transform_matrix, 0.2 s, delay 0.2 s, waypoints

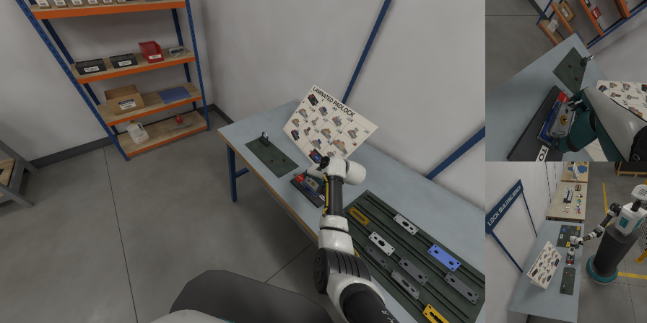R 612 -154 44, 15 -13 -98, 65 76 0, 49, tips 15 3 125, 15 89 126, 7 45 63, -10 42 56, -22 42 51. Base. Camera 70 18 691, 66 18 -73, 26 -96 0
matrix: -0.746 0.648 0.152 0.612 0.635 0.762 -0.131 -0.154 -0.201 -0.002 -0.980 0.044; gripper: 0.049; thumb: 0.015 0.003 0.125; index: 0.015 0.089 0.126; middle: 0.007 0.045 0.063; ring: -0.010 0.042 0.056; little: -0.022 0.042 0.051
base: 0.000 0.000 0.000

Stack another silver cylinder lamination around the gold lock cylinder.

matrix: -0.731 0.666 0.150 0.612 0.650 0.746 -0.142 -0.153 -0.207 -0.006 -0.978 0.037; gripper: 0.033; thumb: 0.016 0.020 0.125; index: 0.016 0.071 0.125; middle: 0.007 0.044 0.063; ring: -0.010 0.041 0.057
